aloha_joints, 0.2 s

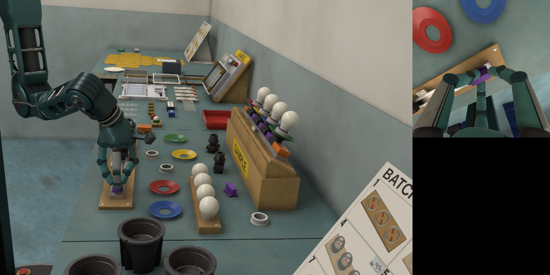R joints 39 1 114 39 -100 110, 370 -152 852, 4 -5 -100, -75 -66 0, 20, tips 0 -11 152, 21 12 153, -17 10 156. Torso joints 711. Base. Camera 598 -1069 1318, -2 94 -34, 100 5 7
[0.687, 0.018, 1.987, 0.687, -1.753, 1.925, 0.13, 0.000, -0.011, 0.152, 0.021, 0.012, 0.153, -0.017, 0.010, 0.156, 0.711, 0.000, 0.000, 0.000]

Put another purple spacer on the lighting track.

[0.689, 0.011, 1.980, 0.687, -1.741, 1.913, 0.03, 0.000, -0.003, 0.148, 0.018, 0.010, 0.152, -0.007, 0.004, 0.151, 0.711, 0.000, 0.000, 0.000]
